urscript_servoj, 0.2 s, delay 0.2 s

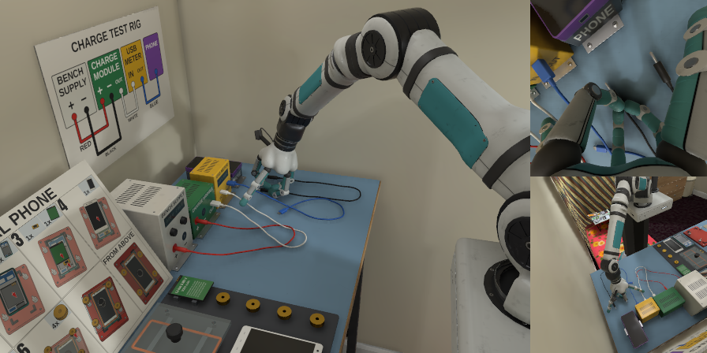R joints 45 57 72 25 39 114, 633 -464 6, 34 1 -94, -94 -5 -34, 6, tips 0 0 128, 112 -36 129, 9 13 133, -10 13 133, -112 -37 129. Torso joints 647. Base. Camera 272 520 647, 30 -81 -50, -94 -33 -4
servoj([0.7892, 0.9934, 1.2490, 0.4319, 0.6891, 1.9923])
rq_move(246)
set_thumb([0.000, 0.000, 0.128])
set_index([0.112, -0.036, 0.129])
set_middle([0.009, 0.013, 0.133])
set_ring([-0.010, 0.013, 0.133])
set_little([-0.112, -0.037, 0.129])
set_torso([0.647])
set_base([0.000, 0.000, 0.0000])

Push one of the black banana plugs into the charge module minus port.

servoj([0.7891, 1.0017, 1.2486, 0.4355, 0.6847, 1.9881])
rq_move(255)
set_thumb([0.000, 0.004, 0.126])
set_index([0.106, -0.034, 0.134])
set_middle([0.004, 0.005, 0.127])
set_ring([-0.004, 0.007, 0.127])
set_little([-0.107, -0.035, 0.134])
set_base([0.000, 0.000, 0.0001])
